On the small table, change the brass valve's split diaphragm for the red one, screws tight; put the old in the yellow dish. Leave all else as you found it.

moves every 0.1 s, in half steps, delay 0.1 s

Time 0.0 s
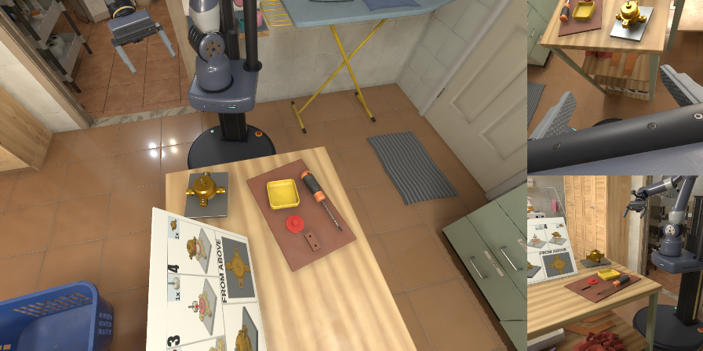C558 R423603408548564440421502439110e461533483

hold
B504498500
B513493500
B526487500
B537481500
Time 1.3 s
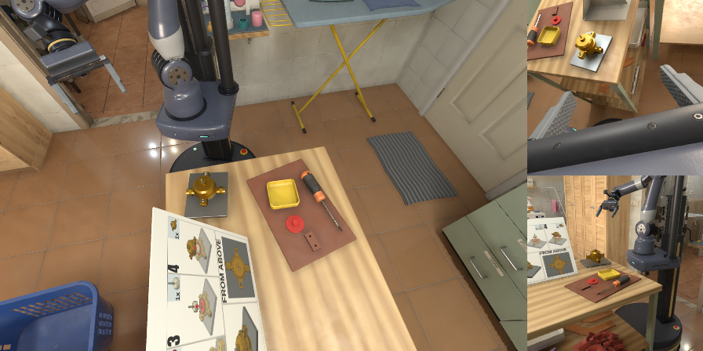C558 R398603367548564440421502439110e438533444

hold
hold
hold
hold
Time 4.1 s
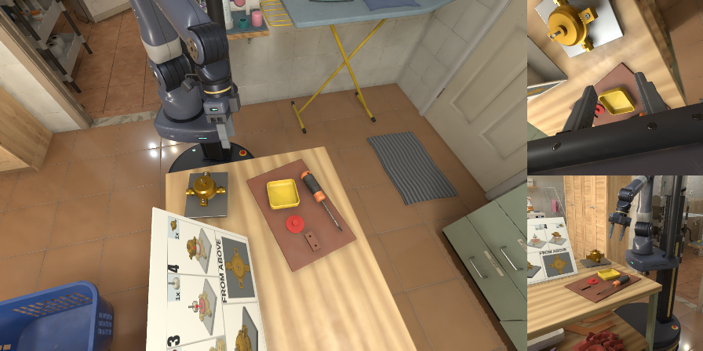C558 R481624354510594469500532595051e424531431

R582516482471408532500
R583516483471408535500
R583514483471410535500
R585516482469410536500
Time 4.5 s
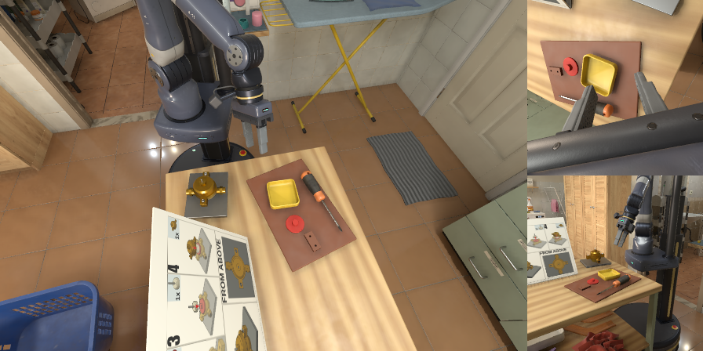C558 R499628351512589456431539561051e434532423

R588516483468410537500
R589516481468412537500
R583514483468418535500
R576512486470428531500
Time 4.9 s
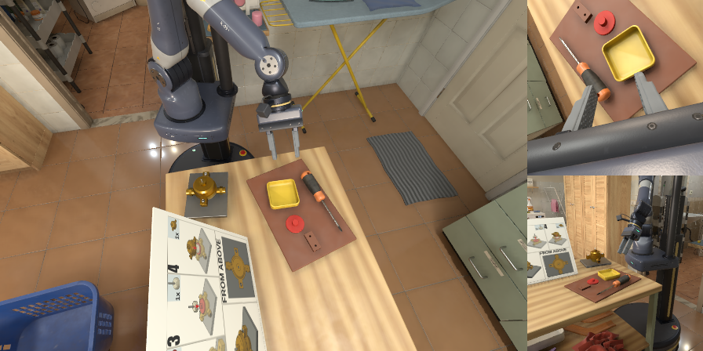C558 R520632347520582446402520494051e447536417

R556508490477446523500
R536504492484464516500
R515502497492482506500
hold
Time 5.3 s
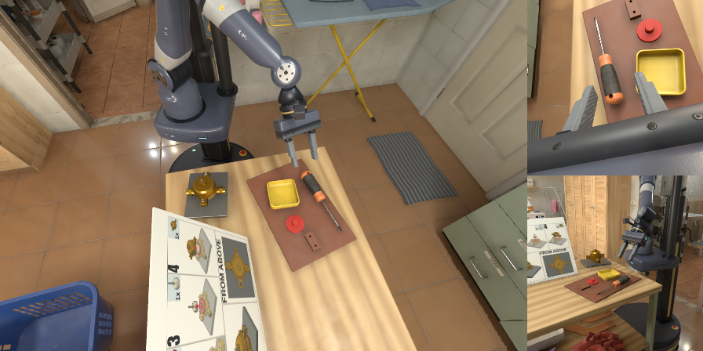C558 R531634345527577442410500457051e455539414

R497498500500500500500
hold
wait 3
R497498500
R496498501
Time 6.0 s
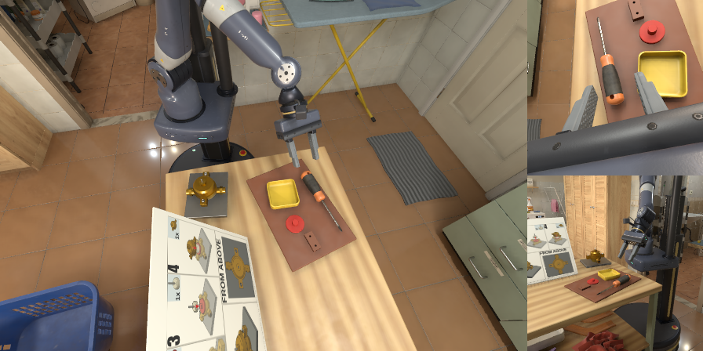C558 R531634345528577442410500457051e455540414

hold
hold
hold
R504512499500500500496
R510528498
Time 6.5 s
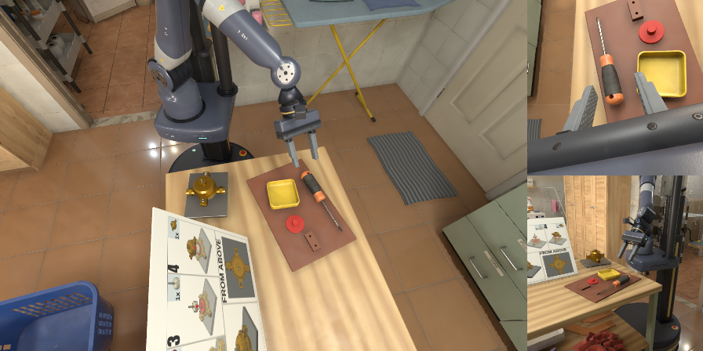C558 R531634345528577442410500457051e455539414

R517548496
R521560495499500498496
R517558496
R512548496
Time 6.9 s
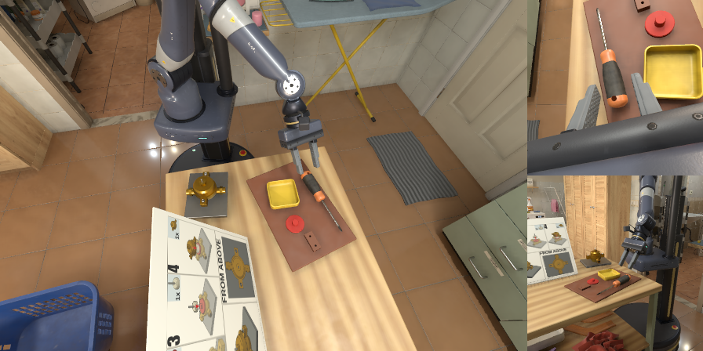C558 R534642344528577442410500457043e462544410

R507540495
R502536496500498500500
R499532496
R500526497
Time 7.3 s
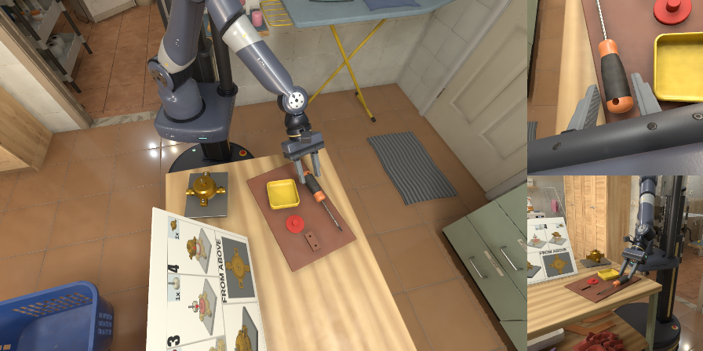C558 R537654343528577442410500456043e469548406

R499514498
hold
hold
R498498501502500499495
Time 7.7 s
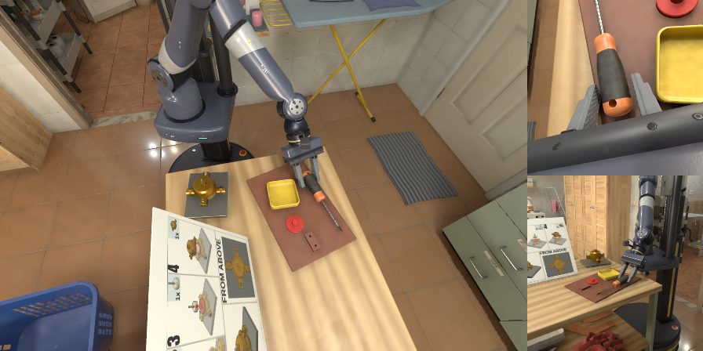C558 R537657342528577442410500456043e471550405

hold
R498498501500500500495
hold
R498500501500500500495
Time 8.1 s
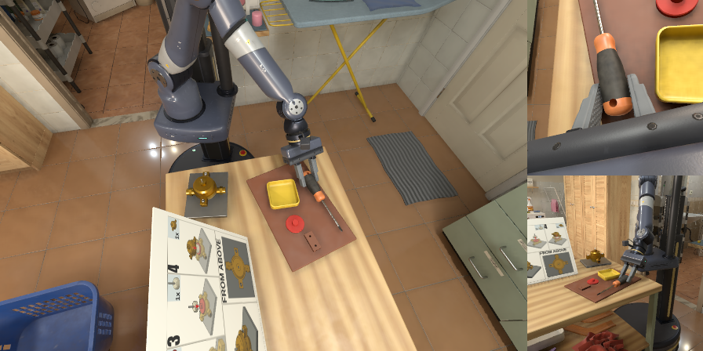C558 R537657342528577443410500456034e470550405

hold
hold
hold
R496486501505500504500
R491468501512500506500
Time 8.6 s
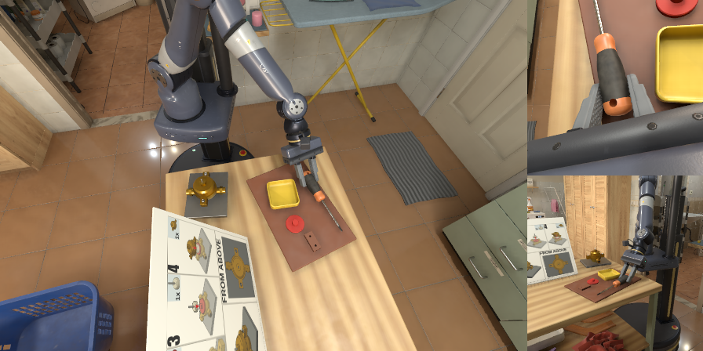C558 R537657342528577442410500456033e470550405

R488446504519502509500
R481428508528502512500
R470416513538506515500
R458412517544512518500
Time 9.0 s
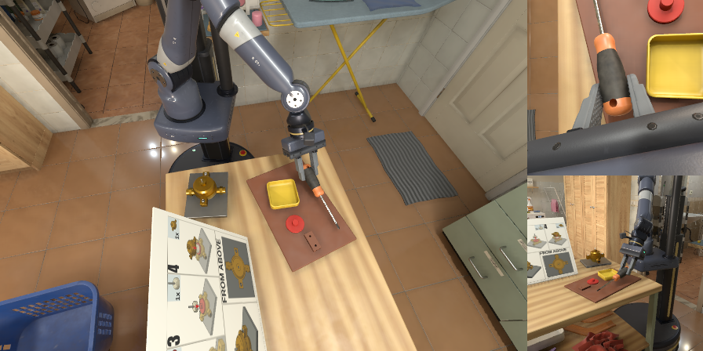C558 R534647343522586454410500457033e464546406

R449412521547516518500
R442414526550520519500
R432420528553526517500
R426428530556534514500
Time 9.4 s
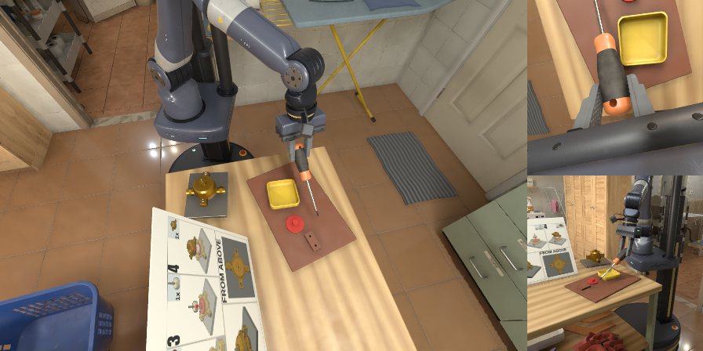C558 R524628348506599486405501468033e457543406

R426440530557540512500
R426452530557542509500
R429464528558542503500
R435474526558542499500
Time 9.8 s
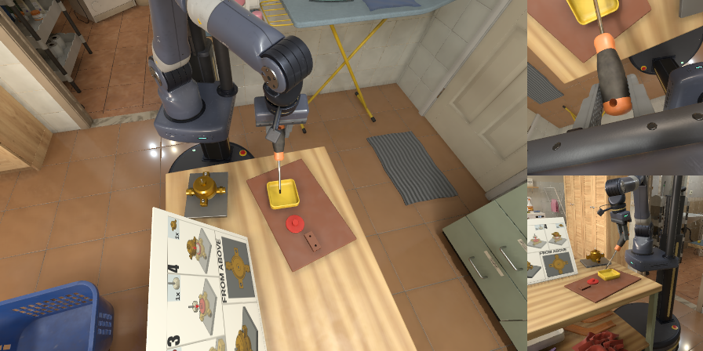C558 R509615354501596528400502496033e452543400

R443498523557540497500
R452520519550536494500
R469530512537526494500
R481528508524514496500
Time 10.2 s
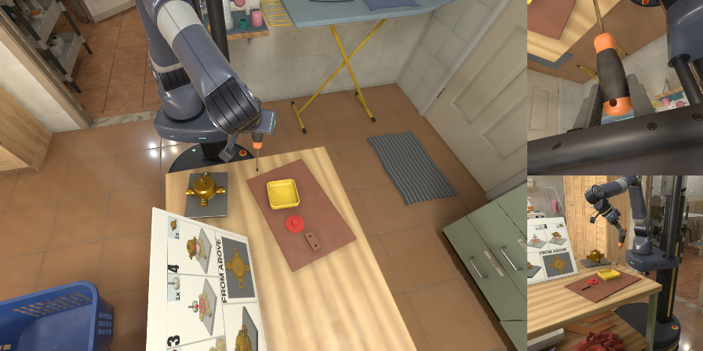C558 R498613359515579559403502523033e446544393

R491526504512506499500
R494522502
R495514496486500505500
R494512487472500509500
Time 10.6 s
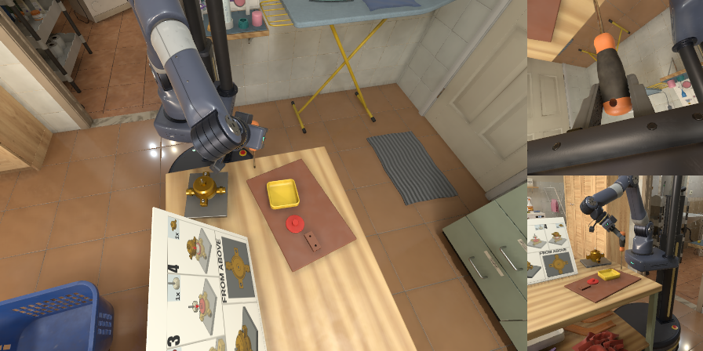C558 R495619360524568569405500533033e445546389

R494514487463500514500
R494514487457500515500
R493512490454500515500
R494512492455500516500
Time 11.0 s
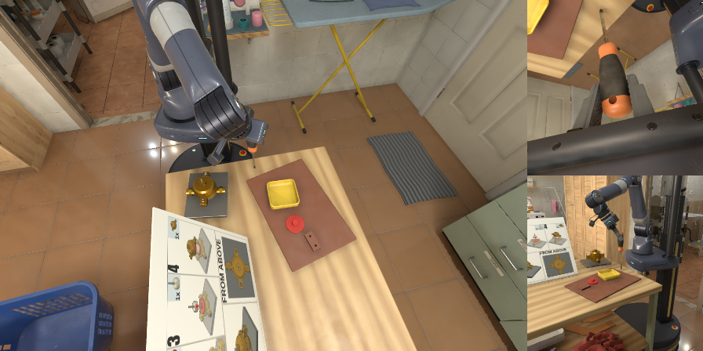C558 R494621357518585550405500532033e444542396

R497510495455502516505
R496508498457500515500
R496506498460500513500
R495506496468500510500
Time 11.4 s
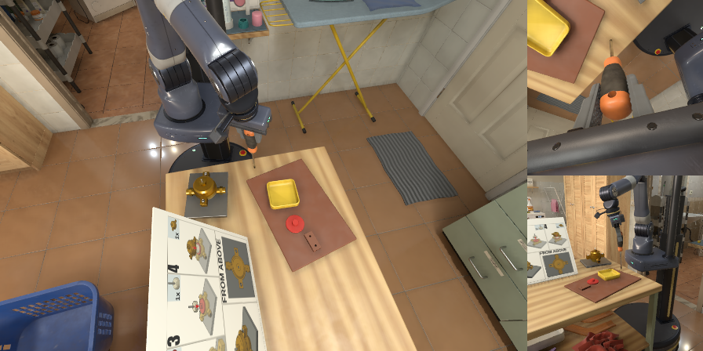C558 R493622356509596525406500533032e441537408

R496506498480500507500
hold
hold
hold
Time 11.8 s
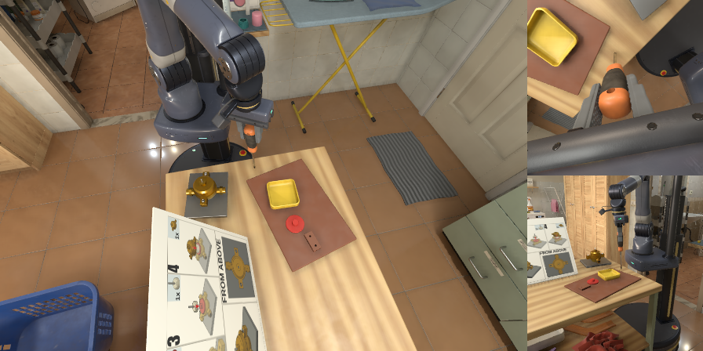C558 R493622356503600507406501533032e440535412

R494490502497504500490
R492474506494514499500
R492462506494548499500
R493464505498584501500
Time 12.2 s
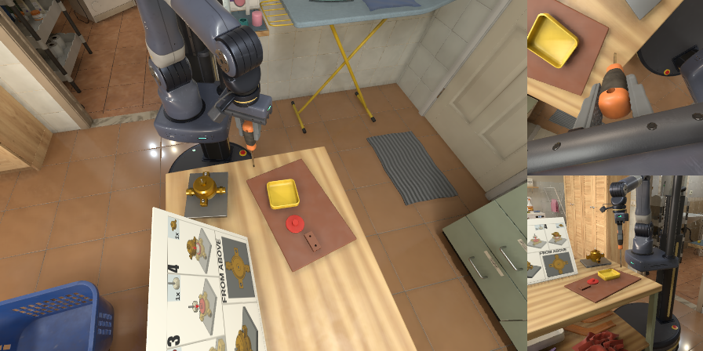C558 R493620356504600505407502538031e438534415

R497466502501602502500
R496466501503606500500
R496468501503606500500
R496468501503606500500
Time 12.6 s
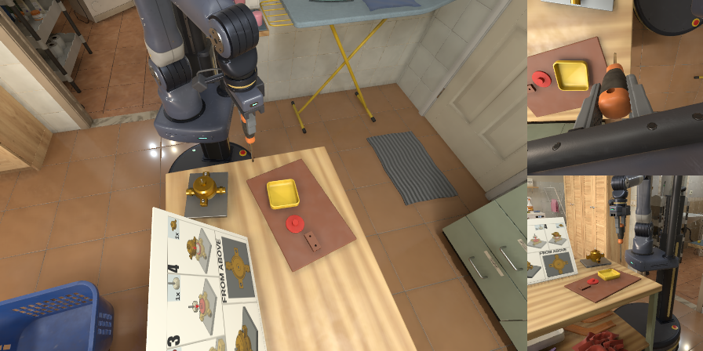C558 R492611357506600501464501593031e435533418

R496468501503604500500
R494468502503604498500
R494468502503606498500
R494468502503606498500
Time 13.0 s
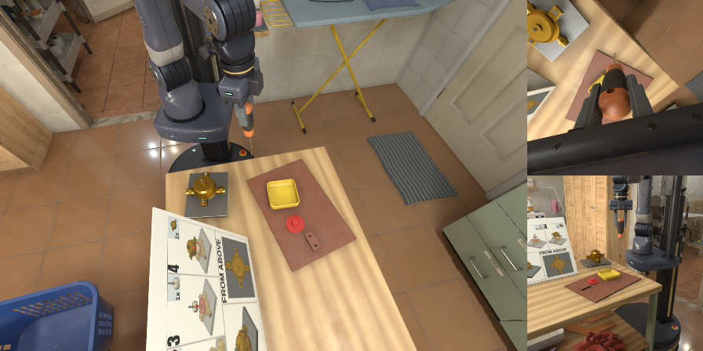C558 R491605357507600499533499594031e433533421

R494468502503606498500
R491468501505606497500
R491474497505606497500
R489482491506604498500
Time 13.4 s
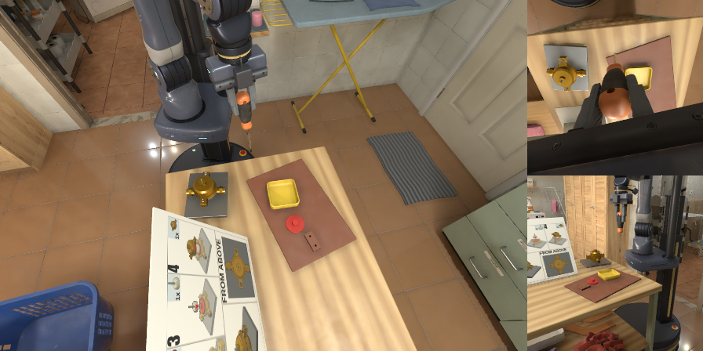C558 R490598357507600496595495532031e431532423

R487488485506606498500
R485494479507606500500
R484496477507604500500
R483498475506606501500
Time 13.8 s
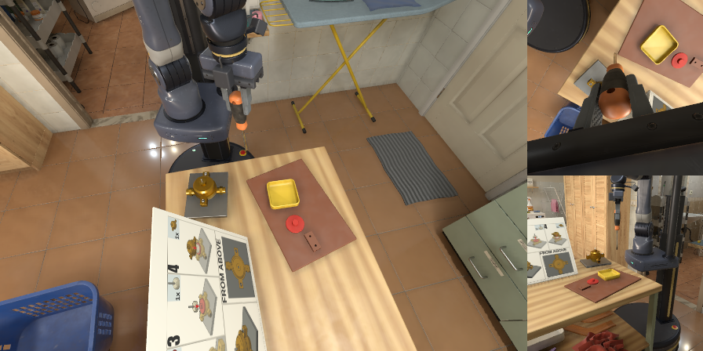C558 R487596353505600497588494453031e431532422

R484498477504606502500
R484498477504606502500
R484498477504606502500
R486496476504606502500
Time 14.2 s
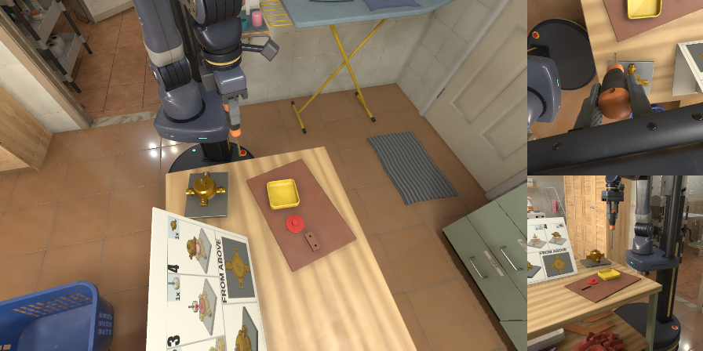C558 R484595348502600498536498407031e433533418

R486496476504606502500
R485496479502600503500
R489498484502582503500
R492498489501560502500
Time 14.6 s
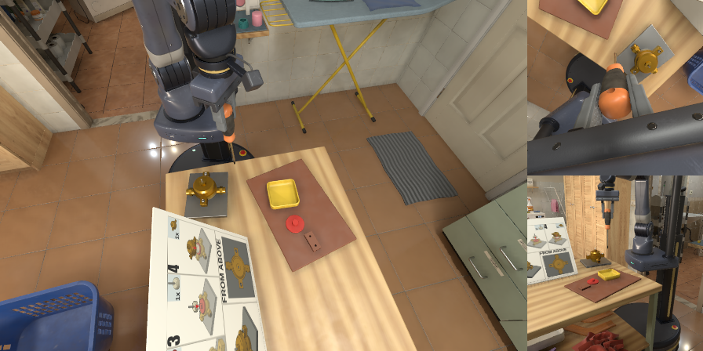C558 R481595343500600501459501409031e435534414

R494498495500532500500
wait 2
R498498501500500500500
hold
R496498501
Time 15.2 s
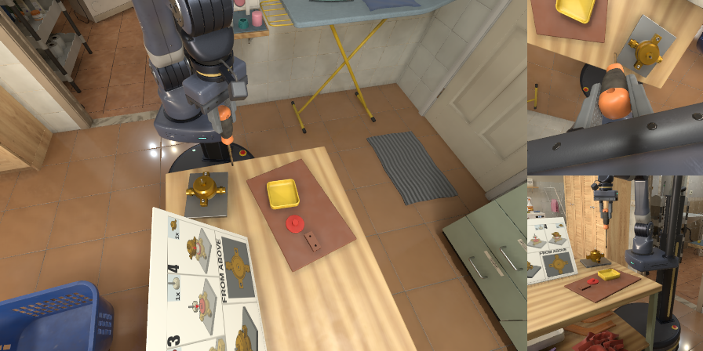C558 R480595341500600501435501424031e435534412

R483498504500502500500
R469498507497506500500
R445500512496512498500
R426504513497518500500
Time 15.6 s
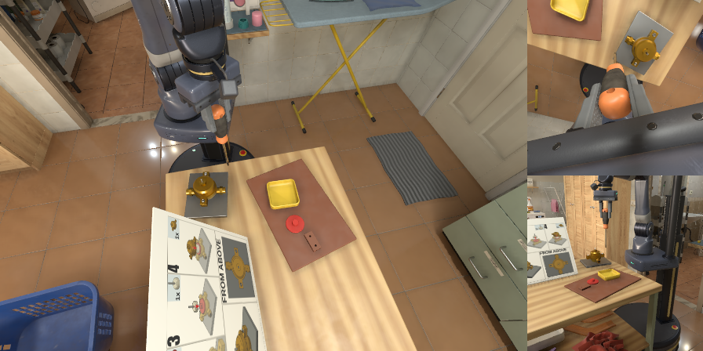C558 R476595342500600500433500426031e434534414

R422514511500518500500
R431524506500516500500
R455526502501512502500
R477524499504506502500
